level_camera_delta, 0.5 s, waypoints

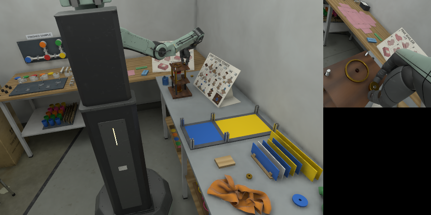R 137 624 1592, 0 100 0, -51 0 86, 11, tips 21 34 149, 22 75 151, 8 54 85, -13 50 74. Base. Camera 885, -4 54 84, 100 7 0

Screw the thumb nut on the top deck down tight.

R500500500500500500505t487498500i511502500m500500499r500500500 B500500500
